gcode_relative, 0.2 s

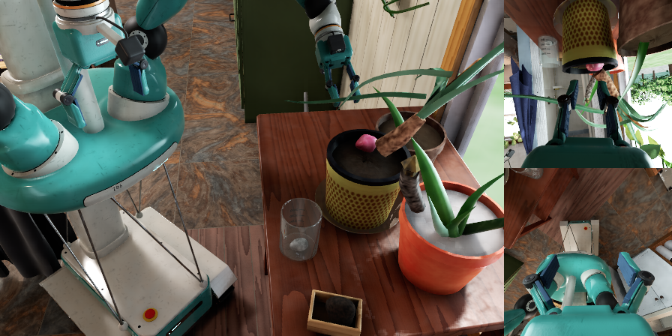R 417 -117 374, 0 0 -100, 0 -100 0, 96. L 548 353 218, 68 -49 -54, 64 76 12, 33. Camera 910 -362 711, -50 55 -67, 75 66 -2

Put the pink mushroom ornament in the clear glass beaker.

T2 G91 G1 X13.5 Y-0.3 Z-8.2 A-3.0 B-0.9 C3.0 S33.0
